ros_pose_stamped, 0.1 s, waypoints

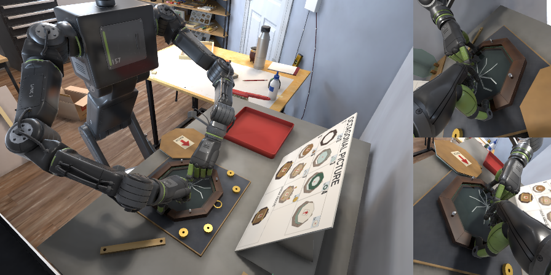R 529 -182 16, -1 10 -100, -5 99 10, 28, tips 16 16 108, 16 75 108, 6 44 74, -10 41 66, -21 39 59. L 512 -58 16, 2 -9 -100, -23 97 -10, 29, tips 17 -16 107, 16 -76 108, 6 -44 74, -10 -40 66, -22 -39 60. Base. Camera 876 -457 632, -50 59 -64, 75 67 4
right_pose: {position: {x: 0.5289, y: -0.1825, z: 0.0162}, orientation: {x: 0.024, y: -0.999, z: -0.048, w: 0.003}}
right_gripper: {position: 0.0283}
right_thumb: {thumb_x: 0.0162, thumb_y: 0.0162, thumb_z: 0.1079}
right_index: {index_x: 0.0163, index_y: 0.0754, index_z: 0.1078}
right_middle: {middle_x: 0.0062, middle_y: 0.0436, middle_z: 0.0745}
right_ring: {ring_x: -0.0098, ring_y: 0.0405, ring_z: 0.0664}
right_little: {little_x: -0.0215, little_y: 0.0390, little_z: 0.0593}
left_pose: {position: {x: 0.5123, y: -0.0584, z: 0.0158}, orientation: {x: -0.114, y: 0.992, z: -0.047, w: 0.006}}
left_gripper: {position: 0.0289}
left_thumb: {thumb_x: 0.0170, thumb_y: -0.0157, thumb_z: 0.1075}
left_index: {index_x: 0.0164, index_y: -0.0756, index_z: 0.1077}
left_middle: {middle_x: 0.0063, middle_y: -0.0436, middle_z: 0.0742}
left_ring: {ring_x: -0.0103, ring_y: -0.0404, ring_z: 0.0661}
left_little: {little_x: -0.0217, little_y: -0.0388, little_z: 0.0596}
base: {forward: 0.0000, left: 0.0000, turn_left: 0.000}

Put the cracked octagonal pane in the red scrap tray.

right_pose: {position: {x: 0.5282, y: -0.1785, z: 0.0305}, orientation: {x: 0.023, y: -0.998, z: -0.055, w: 0.004}}
right_gripper: {position: 0.0250}
right_thumb: {thumb_x: 0.0168, thumb_y: 0.0185, thumb_z: 0.1071}
right_index: {index_x: 0.0163, index_y: 0.0755, index_z: 0.1078}
right_middle: {middle_x: 0.0063, middle_y: 0.0436, middle_z: 0.0746}
right_ring: {ring_x: -0.0098, ring_y: 0.0405, ring_z: 0.0665}
right_little: {little_x: -0.0213, little_y: 0.0388, little_z: 0.0595}
left_pose: {position: {x: 0.5114, y: -0.0626, z: 0.0302}, orientation: {x: -0.110, y: 0.992, z: -0.057, w: 0.006}}
left_gripper: {position: 0.0144}
left_thumb: {thumb_x: 0.0173, thumb_y: -0.0190, thumb_z: 0.1068}
left_index: {index_x: 0.0164, index_y: -0.0757, index_z: 0.1077}
left_middle: {middle_x: 0.0063, middle_y: -0.0436, middle_z: 0.0743}
left_ring: {ring_x: -0.0104, ring_y: -0.0403, ring_z: 0.0657}
left_little: {little_x: -0.0212, little_y: -0.0393, little_z: 0.0593}
base: {forward: 0.0003, left: 0.0000, turn_left: 0.000}
